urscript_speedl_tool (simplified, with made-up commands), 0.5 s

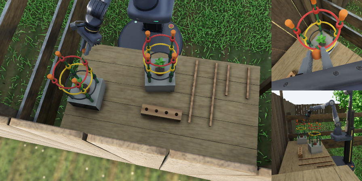R -323 976 553, -44 80 -41, -69 0 73, 22. Base. Camera 2087, -8 94 33, 100 8 0

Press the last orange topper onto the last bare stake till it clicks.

speedl(in_tool([0.003, 0.000, 0.002, 0.01, -0.01, -0.02]), a=5)
rq_move(255)
set_base([0.000, 0.000, 0.000])
